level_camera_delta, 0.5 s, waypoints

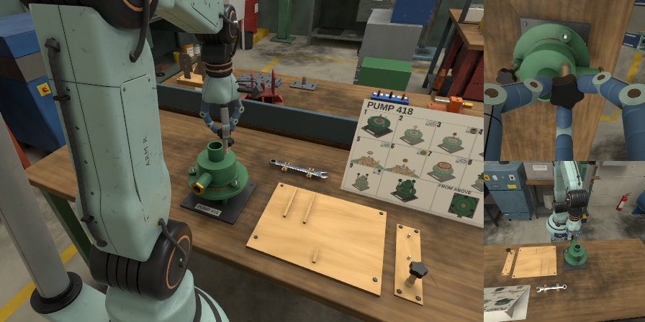R -54 382 627, 1 100 0, -76 1 -64, 28, tips 0 -22 145, 20 11 146, -19 11 145. Base. Camera 653, -1 61 79, 100 2 0

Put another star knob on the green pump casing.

R391523549500442501486t500511495i484490491m516493492 B499500500
